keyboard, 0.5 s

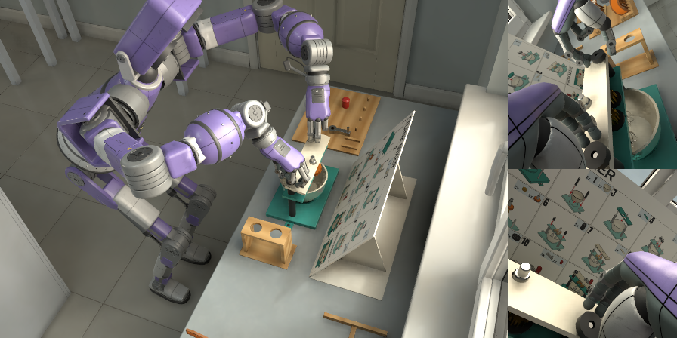R 5 1116 949, 0 100 -1, 86 0 -51, 37, tips 15 20 124, 24 73 125, 6 73 125, -10 41 62. L 77 1116 1118, 0 100 2, 1 -2 100, 38, tips 15 -20 125, 24 -74 125, 6 -73 125, -10 -41 63. Base. Camera 1287, -6 75 66, 100 8 0

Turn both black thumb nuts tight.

R> r1 q50 x1 thumb 0 1 0 ring 0 -1 1 L> s1 q50 x2 middle 0 1 0
